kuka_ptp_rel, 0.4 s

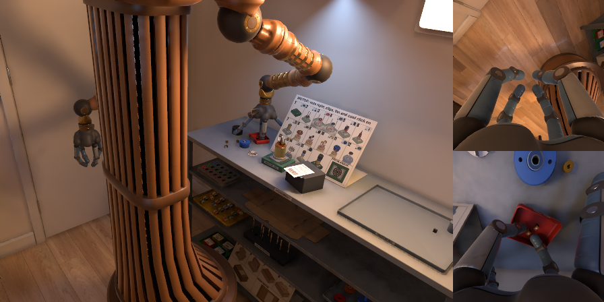R joints 7 67 -108 76 70 -68 27, 621 105 824, 0 -1 -100, 66 75 -1, 19, tips 0 -19 179, 141 0 162, 0 19 179, -145 0 159. L joints 44 43 127 102 -35 -76 20, -115 559 702, 0 0 -100, 99 17 0, 30, tips 0 25 179, 24 0 179, 0 -25 179, -25 0 179. Torso joints 484. Base. Camera -652 -1023 1589, 60 66 -45, 76 -65 5

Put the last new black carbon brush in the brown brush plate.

R: PTP_REL {A1 0.63, A2 0.90, A3 0.61, A4 2.00, A5 0.17, A6 -1.32, A7 0.83}
R: GRIP(20.8)
R: SET_thumb({thumb_x 0.0, thumb_y -2.2, thumb_z 0.0})
R: SET_middle({middle_x 0.0, middle_y 1.8, middle_z -0.3})
R: SET_ring({ring_x -0.6, ring_y 0.0, ring_z -0.9})
L: GRIP(30.3)
